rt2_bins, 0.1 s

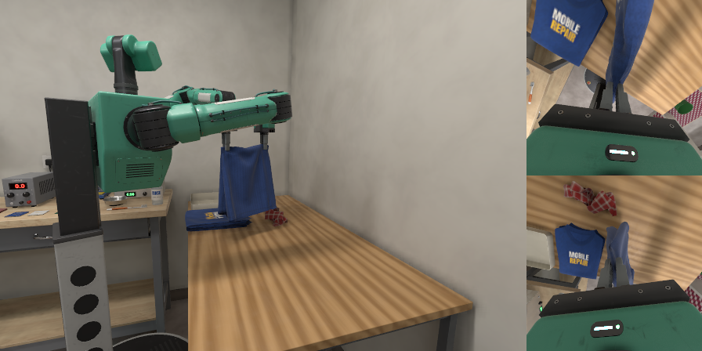R 657 -38 429, 0 0 -100, 2 -100 0, 8. L 433 -41 430, 0 0 -100, 2 -100 0, 7. Base. Camera -156 -997 477, 64 76 -15, 76 -64 1

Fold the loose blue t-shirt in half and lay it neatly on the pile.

0 128 128 128 128 128 128 243 128 128 128 128 128 128 240 128 128 128
